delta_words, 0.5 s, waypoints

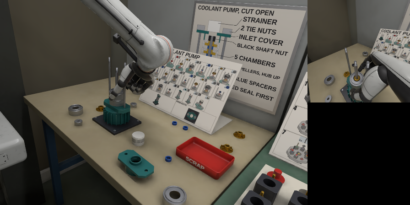R -115 319 785, -57 81 15, 25 0 97, 46, tips 21 20 177, 21 113 178, 9 62 105, -14 57 93, -30 54 82. Base. Camera 457, 3 41 91, 100 -7 0

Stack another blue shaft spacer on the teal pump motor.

R left 1 up 115t500500500i500500500m500500500r500499501l500501502 B500500500
